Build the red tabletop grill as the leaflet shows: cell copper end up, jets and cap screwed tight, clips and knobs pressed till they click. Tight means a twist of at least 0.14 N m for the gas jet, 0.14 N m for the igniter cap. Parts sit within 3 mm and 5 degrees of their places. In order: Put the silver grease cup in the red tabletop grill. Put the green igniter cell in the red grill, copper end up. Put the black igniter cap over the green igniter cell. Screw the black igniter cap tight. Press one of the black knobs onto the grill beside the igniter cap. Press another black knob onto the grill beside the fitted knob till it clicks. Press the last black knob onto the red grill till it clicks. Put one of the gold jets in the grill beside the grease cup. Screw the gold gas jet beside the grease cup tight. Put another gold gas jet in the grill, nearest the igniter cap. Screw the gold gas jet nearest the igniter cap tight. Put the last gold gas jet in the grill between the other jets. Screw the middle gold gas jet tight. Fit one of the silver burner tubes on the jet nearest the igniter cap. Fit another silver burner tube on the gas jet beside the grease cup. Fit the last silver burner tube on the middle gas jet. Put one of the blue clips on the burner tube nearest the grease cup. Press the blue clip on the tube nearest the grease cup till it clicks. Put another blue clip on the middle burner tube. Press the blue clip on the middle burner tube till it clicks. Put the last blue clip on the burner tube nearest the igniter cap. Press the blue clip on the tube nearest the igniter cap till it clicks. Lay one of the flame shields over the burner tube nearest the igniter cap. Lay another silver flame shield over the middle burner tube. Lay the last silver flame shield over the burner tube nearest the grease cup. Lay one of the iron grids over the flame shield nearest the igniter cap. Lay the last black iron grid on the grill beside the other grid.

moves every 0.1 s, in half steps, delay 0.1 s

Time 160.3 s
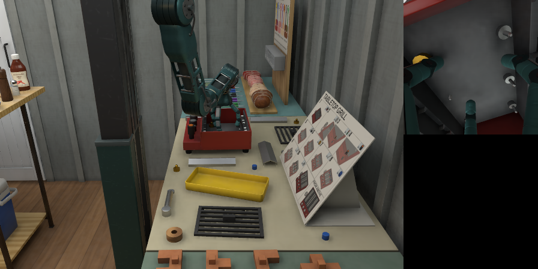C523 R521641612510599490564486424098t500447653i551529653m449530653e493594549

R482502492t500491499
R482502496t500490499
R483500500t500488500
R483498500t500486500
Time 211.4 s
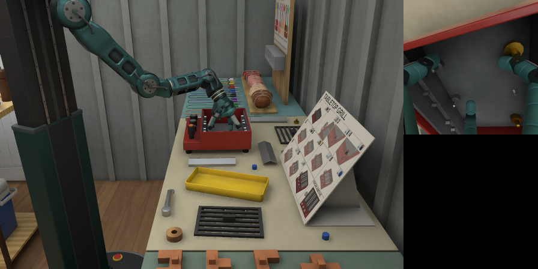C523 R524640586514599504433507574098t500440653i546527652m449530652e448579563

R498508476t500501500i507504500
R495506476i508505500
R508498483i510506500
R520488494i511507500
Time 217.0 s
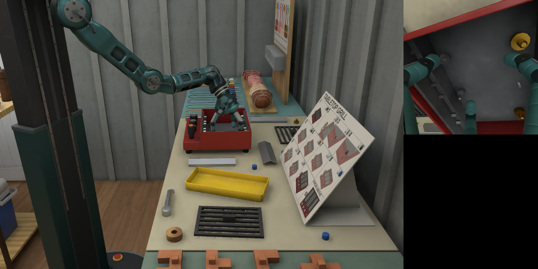C523 R524639589513599503433507574103t500441653i553531653m449530652e449577565

R485518480
R501508476
R505508474
R507508473
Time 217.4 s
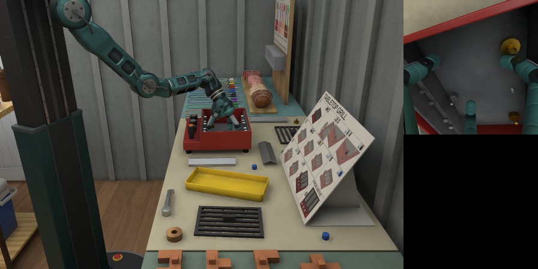C523 R523640587514599504433506574098t500441653i547527652m449530652e447579563

R504506476i506503500
R497506477i507504500
R495504479i509505500
R507496487i510506500
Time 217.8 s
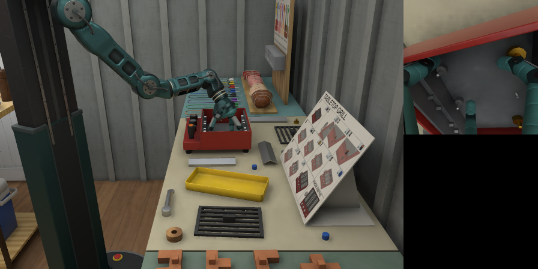C523 R524640583514599504433506574097t500441653i545526652m449530652e448579562

R520486497i511507500
R523478517i510506499
R512480534i501500500
R486500534i496498500
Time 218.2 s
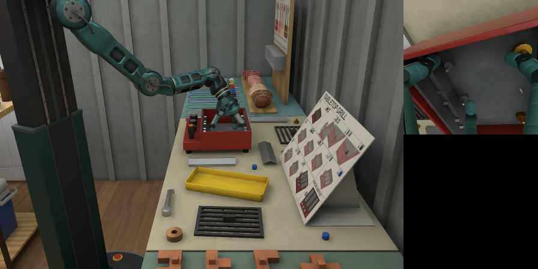C523 R528637585513599504433506574105t500441653i556532652m449530652e450577562

R466520520
R470524499
R485518480
R501508476
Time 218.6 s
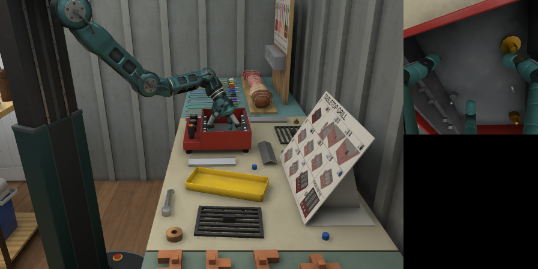C523 R523640588514599504433506574102t500441653i551530652m449530652e447579563

R507508476
R509508473
R504508473
R497506477i506503500
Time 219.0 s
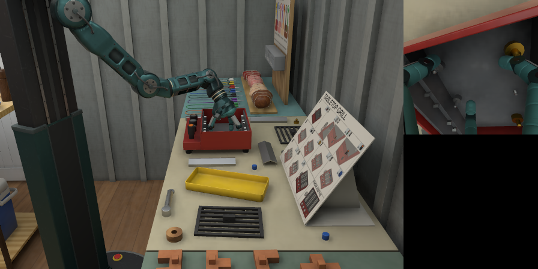C523 R524640585513599504433506574098t500441653i547527652m449530652e448579562

R495504479i507504500
R507496487i509505500
R520486497i510506500
R521478510i509505499
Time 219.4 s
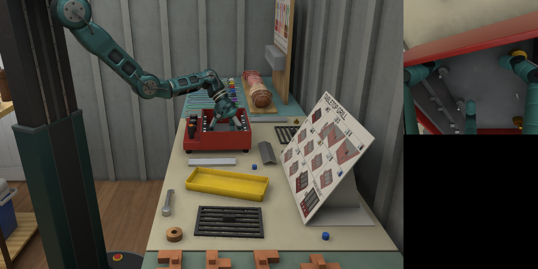C523 R526639583513599503433507574102t500442653i552530653m449530652e449578562

R513476524i501501499
R505486521i497499500
hold
hold
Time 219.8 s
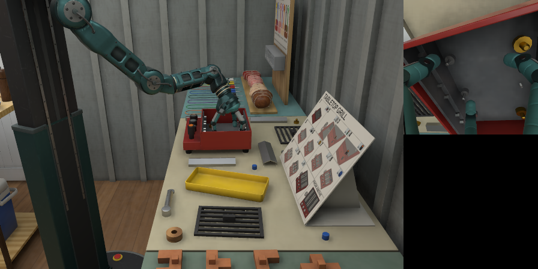C523 R528636586513599503433507574103t500441653i553531652m449530652e451576564

hold
R482514510
R466528518
R469528506
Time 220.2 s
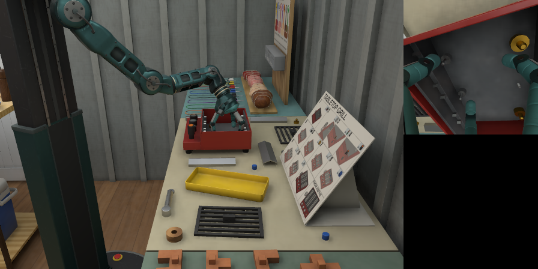C523 R524639588513599504432506573102t500441653i552530653m449530652e449577564

R488516486
R501508479
R504508476
R507508473497498500500i502501500
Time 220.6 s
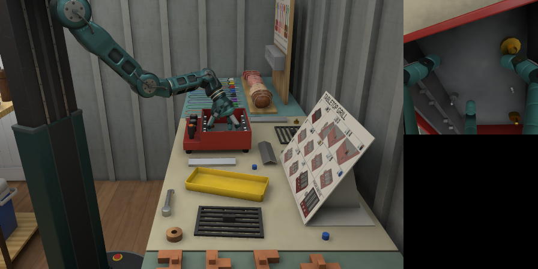C523 R523640587514599504433506574099t500441653i548528652m449530652e447579563

R504508473
R498506476i506504500
R495504479i508504500
R507496487i510506500
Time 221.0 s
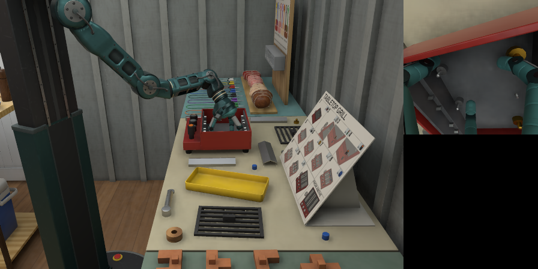C523 R524640583514599503433507574097t500441653i545526653m449530652e448579562

R520486497i511506500
R523478517i509505499
R513478535i501501499
R486500534i497498500
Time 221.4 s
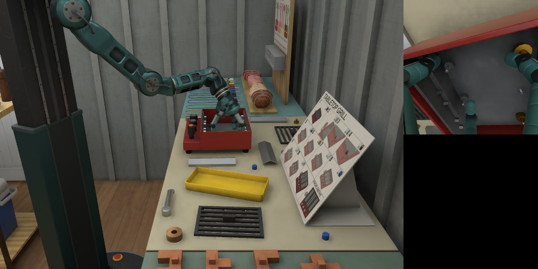C523 R528637585514599503432507573105t500441653i556532652m449530652e450577563

R466522520
R469526498i497498500
R485516480i498499500
R500508477
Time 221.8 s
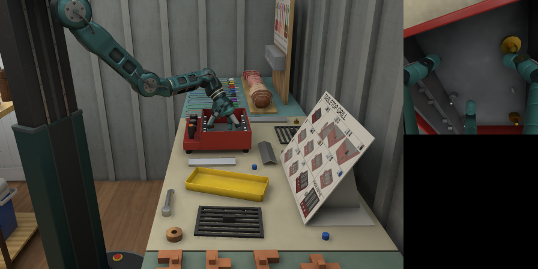C523 R523640588514599503432507573102t500441653i551530652m449530652e447578564

R507506476
R508506474
R505506474i505503501
R498506476i507504500
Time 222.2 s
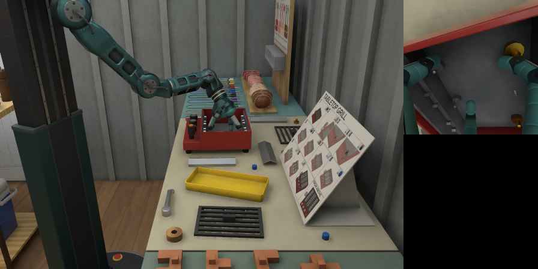C523 R524640585514599504433506574098t500441653i546527652m449530652e448579563

R495504479i508505500
R507496487i510506500
R520486497i511506500
R523478511i509505499
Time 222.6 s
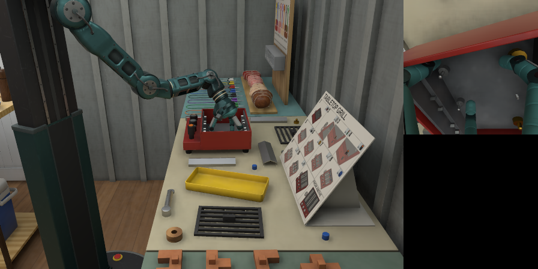C523 R525640583513599503432507573101t500442653i551529653m449530652e448579561

R515476525i501501499
R505486521i497498500
R500494508
R499498501i497498500
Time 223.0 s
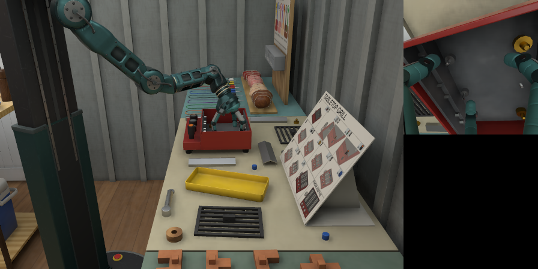C523 R528636586514599503432507573103t500441653i553531653m449530652e451575564

hold
R496502501
R482514510
R468526516
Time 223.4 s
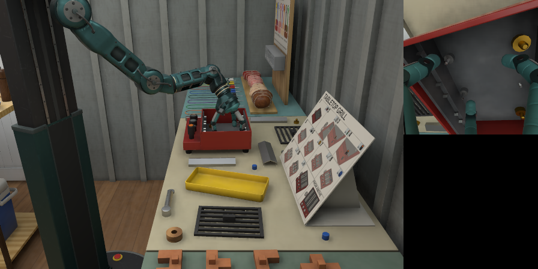C523 R527636587514599503432507573102t500441653i551530652m449530652e451576564

R472526503
R487518485
R500508477
R504508476499500501500
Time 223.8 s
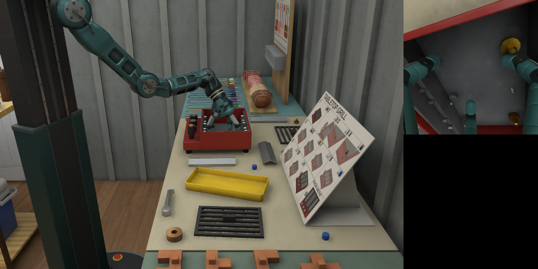C523 R523640588514599504433507574100t500441653i549528652m449530652e447579563

R507506476
R504506476i506503501
R498506476i507504501
R497504477i509505500
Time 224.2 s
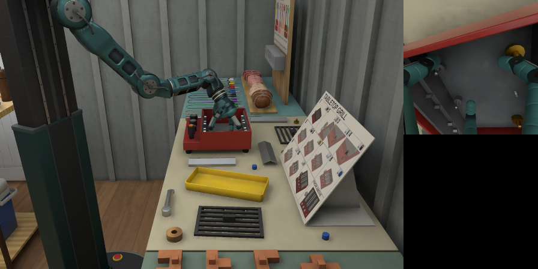C523 R524640584513599503433507574097t500441653i545526653m449530652e448579562

R508496486i510506500
R520486497i511506499
R521478512i509505499
R515476525i501500499
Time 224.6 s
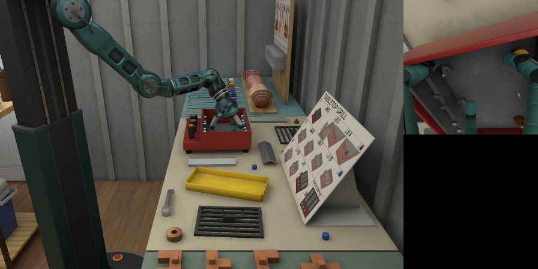C523 R527638583513599503432507573104t500442653i554531653m449530652e449578562

R505486521i497498500
Ri496497500
hold
hold
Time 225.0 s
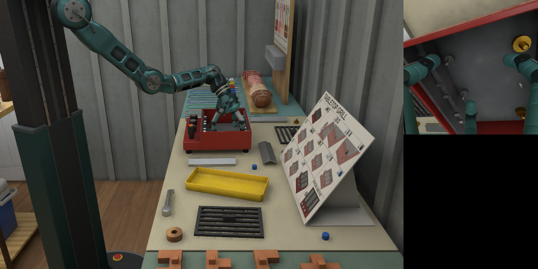C523 R528636586513599503433507573103t500441653i553530652m449530652e451575564

R482514510
R466528518
R470528505
R490516485
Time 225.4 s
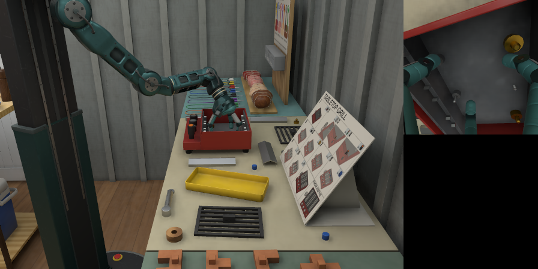C523 R523640588514599503432507573102t500441653i552530652m449530652e448578564

R501508479
R504508476
R505508474
R504506476i505503501
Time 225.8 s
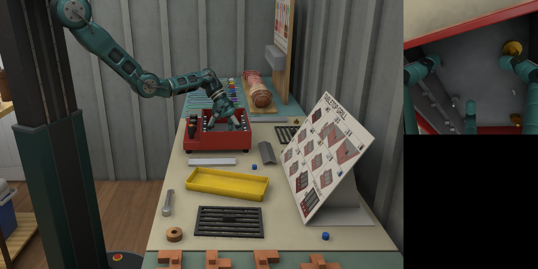C523 R523640586514599504433507574098t500441653i547527652m449530652e447579563

R500506475
R497504477i508504501
R507496487i509505500
R520486497i510506500
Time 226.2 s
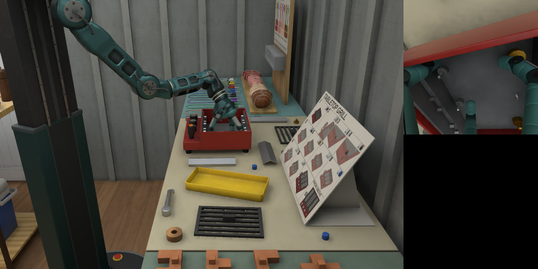C523 R524640583513599503433507574097t500443653i546527653m449530652e447579561

R523478511i509505499
R513476524i501500499
R505486521i497498500
hold
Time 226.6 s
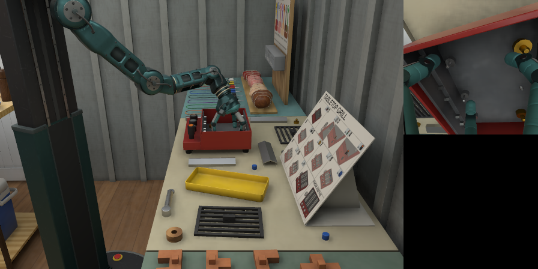C523 R528636586513599503432507573104t500441653i555532652m449530652e451576563

R499498501i497498500
hold
hold
R490500516
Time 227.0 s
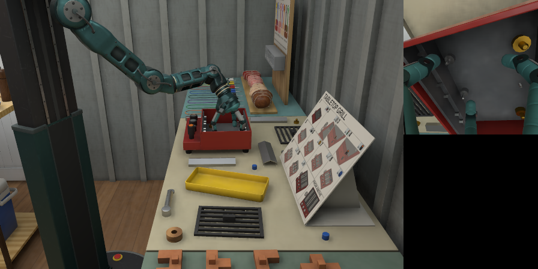C523 R528636586514599503432507573102t500441653i551530652m449530652e451575564

R481502529
R468510519
R462518496
R473522485
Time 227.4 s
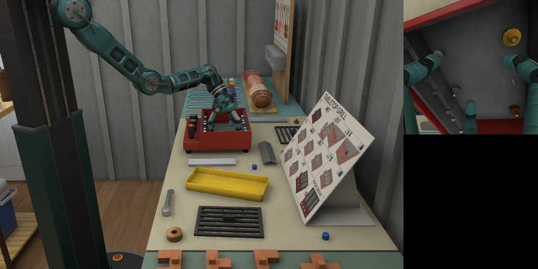C523 R523637589514599503432507573101t500441653i551529652m449530652e449577565

R493520482
R507520481
R510520479
R514522477499498501500
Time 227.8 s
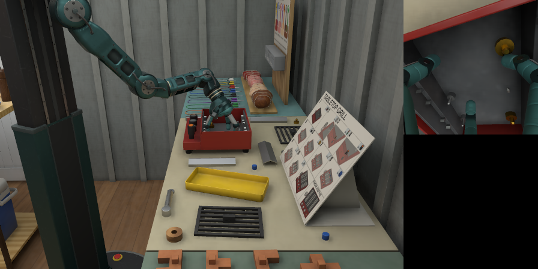C523 R521640588513599504433506574101t500441653i551529652m449530652e446580563

R518520476i500500501
R521520470
R522518466i497498502
R523518464i494496503
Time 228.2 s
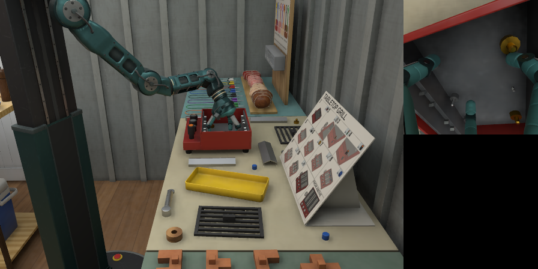C523 R523641588511599505434503575106t500441653i557533651m449530652e449577564

R523518464i491495503
Ri487493503
Ri484491503
Ri481489502
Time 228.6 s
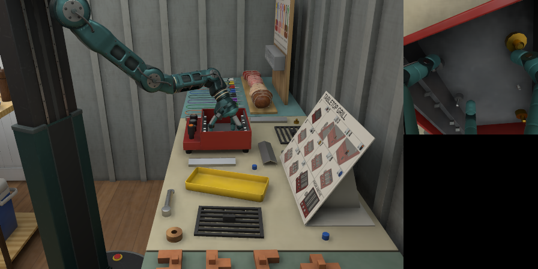C523 R525641588511599505436503577110t500441653i562536651m449530652e452574564

Ri479488502
Ri477487502
Ri476486501
R516518469i474485501
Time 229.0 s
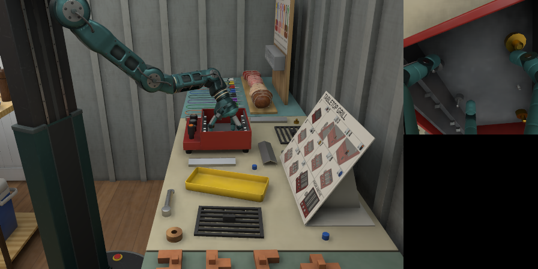C523 R525641587510599505437503578108t500441653i560535651m449530652e452574564

R519518469i473484500
Ri472484500
R510510490i497498500
R500504497i512507500
